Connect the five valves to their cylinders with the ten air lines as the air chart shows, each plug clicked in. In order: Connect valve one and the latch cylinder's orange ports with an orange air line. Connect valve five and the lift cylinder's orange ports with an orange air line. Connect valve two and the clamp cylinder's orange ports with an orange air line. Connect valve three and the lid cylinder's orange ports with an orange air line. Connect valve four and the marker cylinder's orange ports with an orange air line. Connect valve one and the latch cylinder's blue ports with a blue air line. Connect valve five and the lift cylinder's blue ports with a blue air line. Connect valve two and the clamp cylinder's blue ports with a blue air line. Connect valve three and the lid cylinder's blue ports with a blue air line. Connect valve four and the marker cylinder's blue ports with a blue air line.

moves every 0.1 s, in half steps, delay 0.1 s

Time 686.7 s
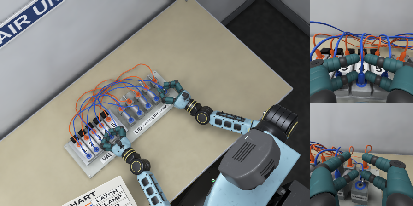C572 R490906401419495559559501581021t519472631i519509623m481506620r481486621e603886341 L429908351433517572573500568010t519513608i519488608m481486609r481514609e503887245

R515478494472468491500r500498502 L523492475i500499500r500501500
R513478495472468491500i500502502m500502502r500498502 L535486464t500499500i500501500
R511480498471468489500i500502502r500498502 L540482456m500501500
R509482499471468486500m500502502r500498502 L543480455
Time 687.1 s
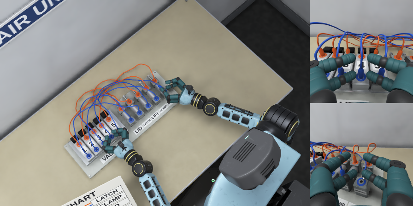C572 R493903400410507544544512589023t519472631i519511625m481508622r481484623e610884343 L432907348432518572573500569017t519517609i519483609m481483609r481517609e504887240

R508484502471472482500i500502502r500498502e495500507 L550478451500498500500
R507486500473474476500i500502502m500502502r500498502e486504504 L560474445500494500500
R505488497474480471500i500502502r500498502 L567472441500492500500
R505488493476484466500i500502502m500502502r500497502 L568470442501492502500
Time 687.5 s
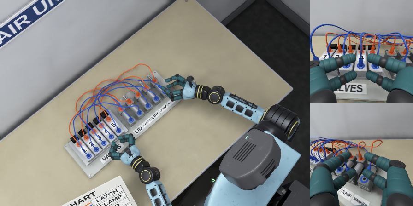C572 R494901400406522526531524592025t519472631i519514627m481510624r481481626e611883346 L440904340432518571572500569016t519516609i519484609m481484609r481516609e508887231

R502490492480490461500i500502502 L562474448501492502500e568490458
R501490490485496458500i500503502m500502502r500497502 L553476456e562488467
R500490493491504457500i500503502 L539482464500494500500e550490474
R501488495496512456500i500503501m500502501r500497501 L529486474e536492482
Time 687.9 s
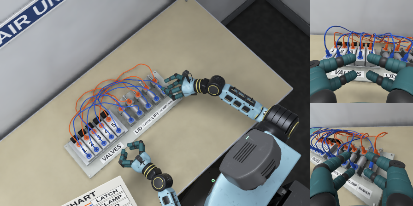C572 R494900398411543515529529591028t519472631i519516629m481512626r481479628e607884348 L451899331429518568569500572016t519516609i519484609m481484609r481516609e518886223

R502484496499518459500i500503501m500502501r500497501 L518492483e522494490
R505482497502522460500i500502501m500502502r500497501 Le511498496
R506480494508524461500
R507480492510526462500m500501501r500498501
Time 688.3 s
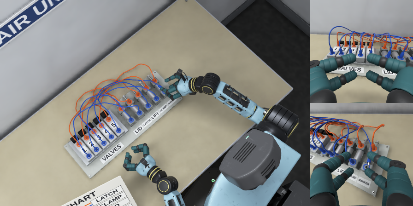C572 R495898398425563521542522588031t519472631i519519631m481514627r481475629e599886349 L454898328428519567568500573016t519516609i519484609m481484609r481516609e523884220

R506478490512524465500m500502501r500498501
R505478488511522471500m500502501r500498501
R505480488510516478500m500502502r500498501
R504484491508512486500
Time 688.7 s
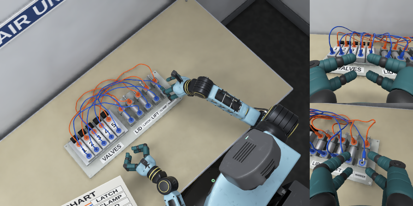C572 R496896397442574534557507582032t519472631i519520631m481516629r481473630e592886350 L454898328428518567568500573016t519516609i519484609m481484609r481516609e523885220

Rm500502501r500499501
R502494496502504496500m500502501
hold
hold
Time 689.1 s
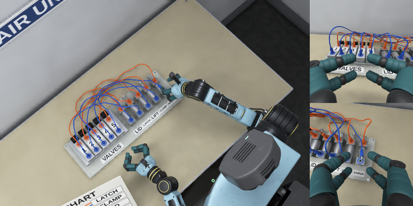C572 R497894396449576539562500579032t519472631i519520631m481518630r481472631e589886350 L454898328428518567568500573016t519516609i519484609m481484609r481516609e523885220

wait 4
L502500499
hold
hold
L502500499
hold
hold
Rt500506501i500496500m500498500r500504500
hold
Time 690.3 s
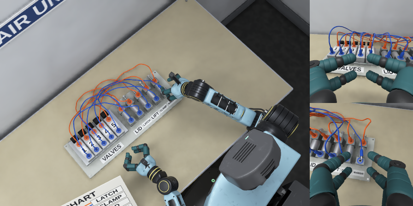C572 R497894396450577540562500579032t519472631i519520631m481519631r481472631e588886351 L454898328428518567568500573016t519516609i519484609m481484609r481516609e523885220

Rt500507500i500496500r500504500
Rt500508500i500496500r500504501
Rt500508499r500504500
Rr500505500
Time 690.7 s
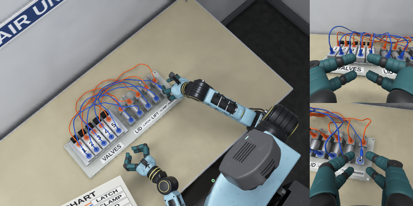C572 R497894396450577540562500579017t519481632i519515631m481517631r481476632e588886351 L454898328428518567568500573016t519516609i519484609m481484609r481516609e523885220

Rr500506500
hold
Rt500501500
hold
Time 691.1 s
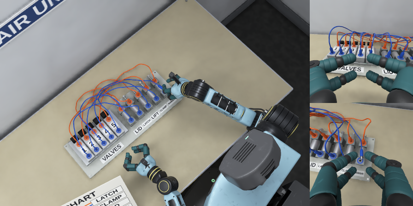C572 R497894396450577540562500579012t519486631i519514631m481517631r481482632e588886351 L454898328428518567568500573016t519516609i519484609m481484609r481516609e523885220

hold
R494514506506498506500
R486530512510496513500
R480542518513496518500
R477546520514494520500
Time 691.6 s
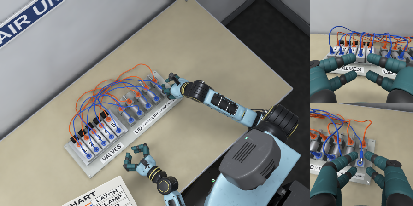C572 R495896398446574541561500579011t519486631i519514631m481517631r481483632e590886350 L454898328428518567568500573016t519516609i519484609m481484609r481516609e523885220

R475548521514494520500
R474546519513496518500e519498496
R476542518511496515500e509498499
R479536516510498513500e503500501
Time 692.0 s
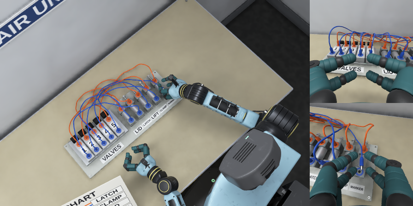C572 R491904401438565545559500581011t519486631i519514631m481517631r481483632e593887348 L454898328428518567568500573016t519516609i519484609m481484609r481516609e523885220

R483530514508498509500
R485524511
R486518508
R488514507502500503500
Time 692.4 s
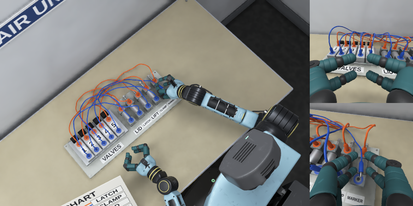C572 R487909404435560547558500581011t519486631i519514631m481517631r481483632e593887348 L454898328428518567568500573016t519516609i519484609m481484609r481516609e523885220

R492512507
R494508506
R495506503
R497504502
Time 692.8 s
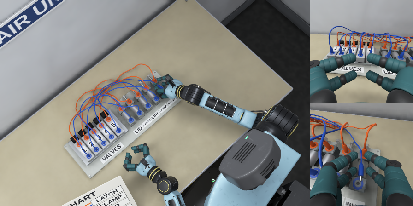C572 R486911405434559547558500581011t519486631i519514631m481517631r481483632e592887349 L454898328428518567568500573016t519516609i519484609m481484609r481516609e523885220

hold
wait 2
Rm500498500r500502500
Rm500497500r500505499
hold
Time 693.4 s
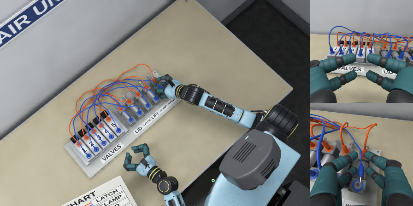C572 R485911406434559547558500581011t519486631i519514631m481516631r481484632e591887349 L454898328428518567568500573016t519516609i519484609m481484609r481516609e523885220

Rm500497499r500504498
Rm500497499r500504498
Rm500497499r500504499
hold
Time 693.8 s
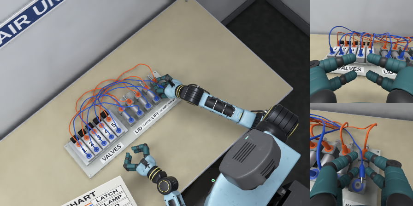C572 R485912406434559547558500581011t519486631i519514631m481514630r481488630e591887349 L454898328428518567568500573016t519516609i519484609m481484609r481516609e523885220

hold
Rr500503499
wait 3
R502494499
R502490496501500502500
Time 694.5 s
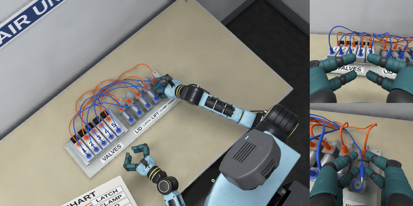C572 R485912406434559547558500581011t519486631i519514631m481514630r481489630e591887349 L454898328428518567568500573016t519516609i519484609m481484609r481516609e523885220

R504486495
R508486491502500503500
R514486485
R524490477505500504500
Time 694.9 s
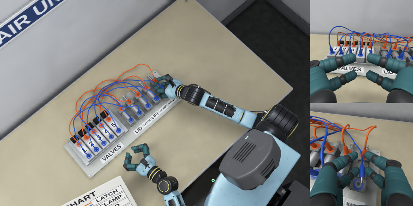C572 R486910405434558547558500581011t519486631i519514631m481514630r481489630e592887348 L454898328428518567568500573016t519516609i519484609m481484609r481516609e523885220

R533492469507502508500
R540498465509502511500
R542500464510504513500
R540506465511504515500
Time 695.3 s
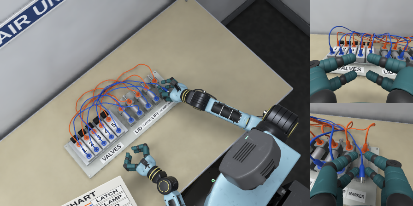C572 R491909400432553550559500581011t519486631i519514631m481514630r481489630e597887343 L454898328428518567568500573016t519516609i519484609m481484609r481516609e523885220

R538510469511504515500e544494447
R529514474510504513500
R521516481509502511500
R514516488508502509500
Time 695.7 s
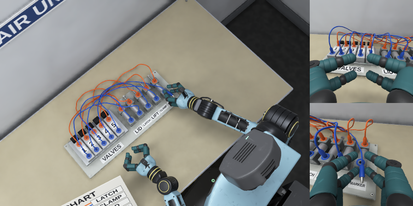C572 R496910396429546554560500580011t519486631i519514631m481514630r481489630e604887334 L454898328428518567568500573016t519516609i519484609m481484609r481516609e523885220

R507514492
hold
R502504496501500502500
R502500499501500502500
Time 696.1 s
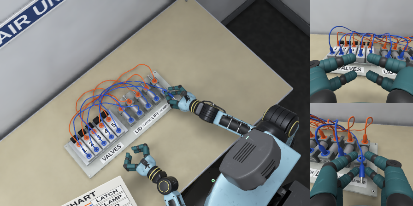C572 R498912394428541556561500579011t519486631i519514631m481514630r481489630e606886330 L454898328428518567568500573016t519516609i519484609m481484609r481516609e523885220

hold
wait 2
Rm500502500r500498500
hold
hold
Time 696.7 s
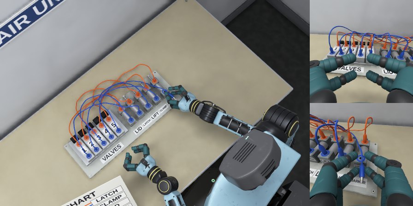C572 R498912395427540556561500579011t519486631i519514631m481514630r481489630e606886329 L454898328428518567568500573016t519516609i519484609m481484609r481516609e523885220

Rm500502500r500498500
Rm500503500
hold
Rm500502501
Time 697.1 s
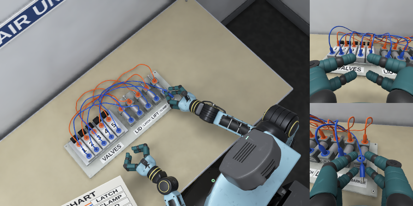C572 R498912395428540556561500579011t519486631i519514631m481517630r481486630e606886329 L454898328428518567568500573016t519516609i519484609m481484609r481516609e523885220

Rr500499501
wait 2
R502500499498500497500
R500500500495500491500
R498498501490498487500
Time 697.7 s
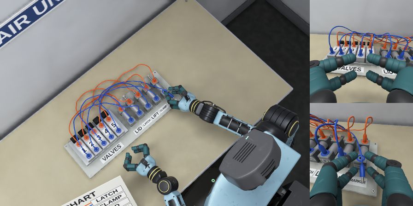C572 R498912395428541556561500579011t519486631i519514631m481519631r481485631e606886329 L454898328428518567568500573016t519516609i519484609m481484609r481516609e523885220

R495498503486498483500
R493498504483498478500
R493500504481498474500
R493500504480498473500
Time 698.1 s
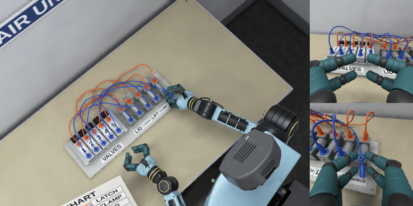C572 R497913395432553551560500580011t519486631i519514631m481519631r481485631e604887335 L454898328428518567568500573016t519516609i519484609m481484609r481516609e523885220

R493500504480498473500
R495500503480498473500
R495500503480498473500e456500544
R495500503480498473500
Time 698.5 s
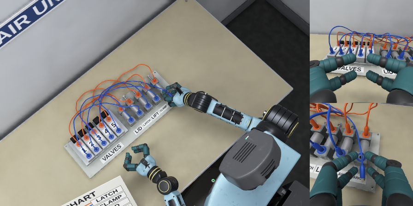C572 R496913396441568544560500580011t519486631i519514631m481519631r481485631e599887341 L454898328428518567568500573016t519516609i519484609m481484609r481516609e523885220

R493500504480498473500
R495500503480498473500
R495500503480498473500
R495500503482498476500
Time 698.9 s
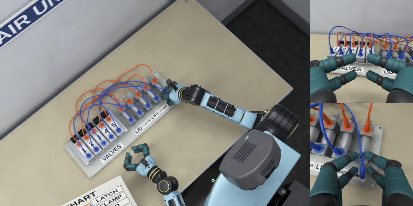C572 R495914397452581535559500581011t519486631i519514631m481519631r481485631e591887348 L454898328428518567568500573016t519516609i519484609m481484609r481516609e523885220

R495500503483500478500
R497500502486500480500
R496500500487500482500
R497500499490498487500
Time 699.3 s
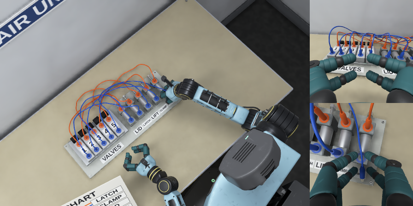C572 R494915397463589527558500581011t519486631i519514631m481519631r481485631e583886352 L454898328428518567568500573016t519516609i519484609m481484609r481516609e523885220

R497500499492500491500
hold
R502500499498500497500
Ri500501500
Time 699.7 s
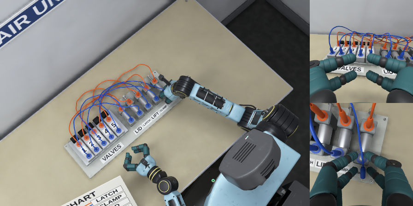C572 R494915397468592523558500581011t519486631i519514631m481519631r481485631e579885354 L454898328428518567568500573016t519516609i519484609m481484609r481516609e523885220

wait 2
R504502500i500502500
R504504500
Rt500500501i500502501
hold
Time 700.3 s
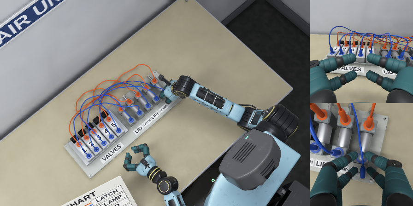C572 R494915397468592523558500581011t519486631i519514631m481519631r481485631e579885354 L454898328428518567568500573016t519516609i519484609m481484609r481516609e523885220

Rt499500501i500501501
hold
Rt499499500i500500501
hold
Rt499499499i500499500m500494498r500506498
hold
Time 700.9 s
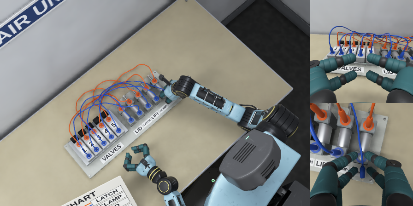C572 R494915397468592523558500581011t518486631i519514631m481519631r481485631e579885354 L454898328428518567568500573016t519516609i519484609m481484609r481516609e523885220

Rm500494498r500506498
Ri500501500m500495499r500506498
Rt501501500i500502500r500506498
Rt502501501i500503501
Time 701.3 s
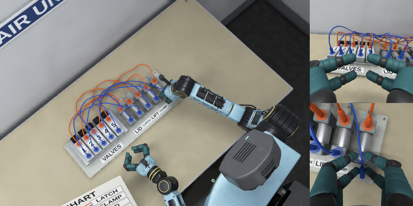C572 R494915397468592523558500581011t518485630i519513631m481514630r481489630e579885354 L454898328428518567568500573016t519516609i519484609m481484609r481516609e523885220

Rt502502502i500503501
hold
Rt499499500
Rt498497499i500501500
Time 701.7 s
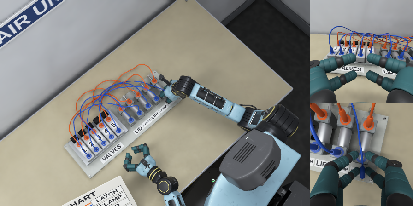C572 R494915397468592523558500581011t520488632i519515631m481515630r481490630e579885354 L454898327428518567568500573016t519516609i519484609m481484609r481516609e523885220

Rt497497499
Rt498497499
Rt498497500i500501501
Rt499497501
Rt501498502
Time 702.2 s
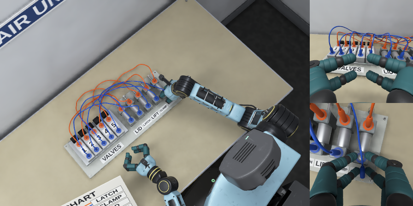C572 R494915397468592523558500581012t517485630i519514631m481515630r481490630e579885354 L454898328428518567568500573016t519516609i519484609m481484609r481516609e523885220

R502500499
R502498499t502501501
R501492497499498503500t502502500
R500486496500496507500t502503500
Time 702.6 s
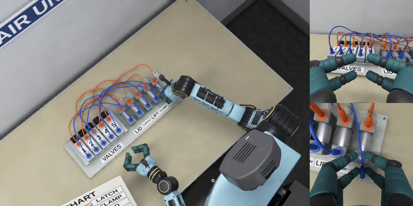C572 R494915397468592523558500581013t518485631i519514631m481515630r481490630e579885354 L454898328428518567568500573016t519516609i519484609m481484609r481516609e523885220

R501476490500490516500t501502500
R504470486501486522500t499500500
R504466486503480529500t499499500
R504464486505476532500e554504494
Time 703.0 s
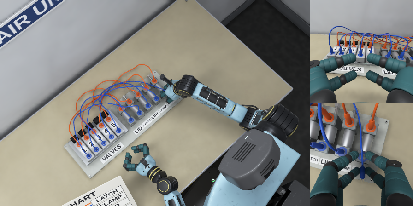C572 R494912396463590521555503583011t520488631i519515631m481515630r481490630e582885353 L454898328428518567568500573016t519516609i519484609m481484609r481516609e523885220

R502466492508474534500e558502497
R502470496511474535500
R503474498514474533500
R502480499516474532500
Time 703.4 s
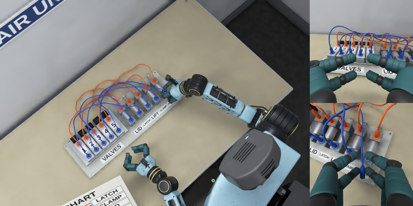C572 R494906394442580518541510591012t519487631i519515632m481515630r481490630e591886352 L454898328428518567568500573016t519516609i519484609m481484609r481516609e523885220

R502484499518474531500
R502488499519474533500
R503490501520476535500
R504490502520480535500
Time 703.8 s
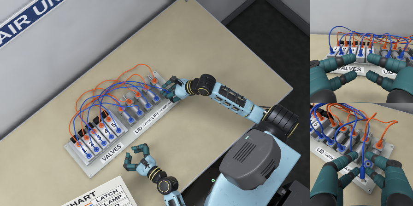C572 R494903394427567515525506597012t519487631i519515632m481515630r481490630e599885351 L454898328428518567568500573016t519516609i519484609m481484609r481516609e523885220

R504492502521484536500
R503492505520488539500
R504492507520496539500
R503494510520504539500
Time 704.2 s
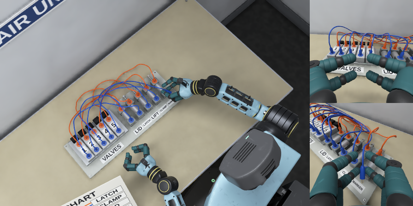C572 R493901395414549513514499599012t519487631i519515632m481515630r481490630e607884351 L454898328428518567568500573016t519516609i519484609m481484609r481516609e523885220

R502494508519512537500
R502498508516518537500
R501498506515522535500
R501502506513528531500
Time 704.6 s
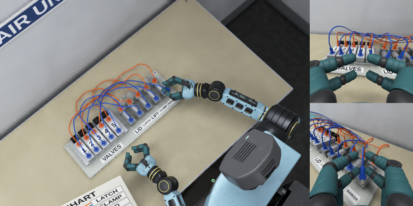C572 R493900397406527521519492598012t519487631i519515632m481515630r481490630e612883348 L454898328428518567568500573016t519516609i519484609m481484609r481516609e523885220

R500502504511532531500
R497504502507536528500
R494502497505536525500
R493502492502536524500
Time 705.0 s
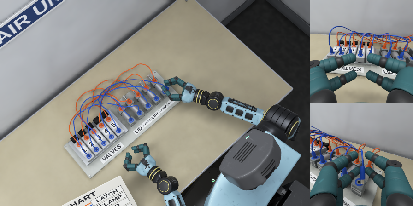C572 R493900399408509538537491593012t519487631i519515632m481515630r481490630e612883345 L454898328428518567568500573016t519516609i519484609m481484609r481516609e523885220

R495502491499536522500
R497502490496534521500
R499504491495526515500
R500502493496518509500
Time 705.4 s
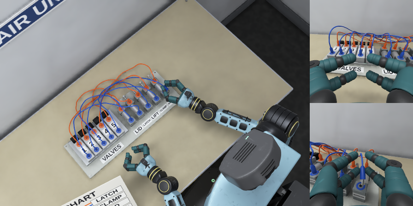C572 R492900398417498555555497583012t519487631i519515632m481515631r481490630e606886336 L454898328428518567568500573016t519516609i519484609m481484609r481516609e523885220

hold
R501500497499506503500
R502500499
hold
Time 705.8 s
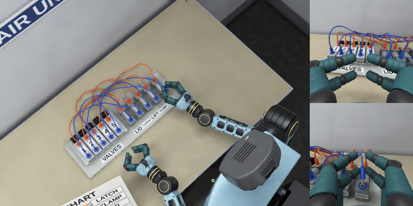C572 R492901397421496562562500579012t519487631i519515632m481515631r481490630e603887332 L454898328428518567568500573016t519516609i519484609m481484609r481516609e523885220

hold
hold
R502498499499496498500
R501498502496492498500
R502500503493482495500
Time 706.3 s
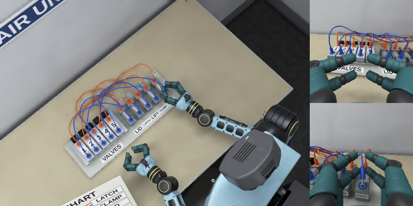C572 R492901397421496562562501579012t519487631i519515632m481515631r481490630e603887332 L454898328428518567568500573016t519516609i519484609m481484609r481516609e523885220

R505500504488474495500
R507500505482468492500
R510500506476466491500
R514500504471468489500
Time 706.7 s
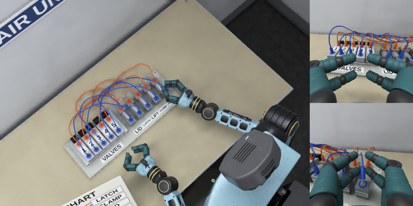C572 R493901398413503550550505586012t519487631i519515632m481515631r481490630e607886337 L454898328428518567568500573016t519516609i519484609m481484609r481516609e523885220

R516500504468472488500
R517502502466476485500
R517502502465478483500
R513506499465482476500
